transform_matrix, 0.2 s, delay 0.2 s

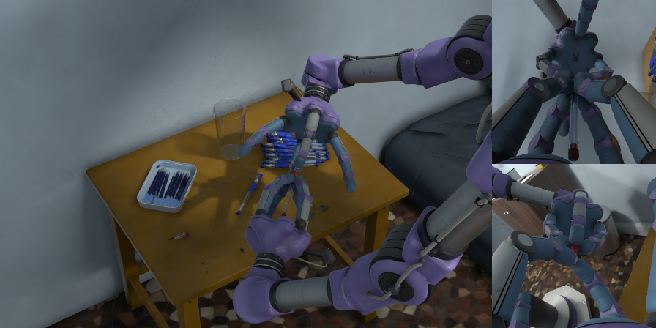R 543 -47 233, -28 94 -22, 32 -13 -94, 2, tips 0 -11 162, 119 0 176, 0 11 162, -119 0 176. L 532 -10 223, 25 -94 24, -56 -35 -75, 4, tips 0 11 178, 11 0 179, -1 -12 178, -13 0 178. Camera -64 1067 1420, 41 -61 -68, -85 -53 -3
right matrix: 0.905 0.323 -0.276 0.543 0.330 -0.127 0.935 -0.047 0.267 -0.938 -0.221 0.233; gripper: 0.002; thumb: 0.000 -0.011 0.162; index: 0.119 0.000 0.176; middle: 0.000 0.011 0.162; ring: -0.119 0.000 0.176
left matrix: -0.787 -0.562 0.254 0.532 -0.054 -0.347 -0.936 -0.010 0.615 -0.750 0.243 0.223; gripper: 0.004; thumb: 0.000 0.011 0.178; index: 0.011 0.000 0.179; middle: -0.001 -0.012 0.178; ring: -0.013 0.000 0.178

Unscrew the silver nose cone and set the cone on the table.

right matrix: 0.410 0.870 -0.273 0.543 0.324 0.141 0.936 -0.046 0.853 -0.472 -0.224 0.233; gripper: 0.000; thumb: 0.000 -0.006 0.159; index: 0.116 0.000 0.176; middle: 0.000 0.005 0.158; ring: -0.116 0.000 0.177
left matrix: -0.787 -0.563 0.255 0.532 -0.054 -0.347 -0.936 -0.011 0.615 -0.750 0.243 0.223; gripper: 0.000; thumb: -0.001 -0.011 0.163; index: -0.022 0.000 0.154; middle: -0.001 0.017 0.157; ring: 0.018 0.002 0.155
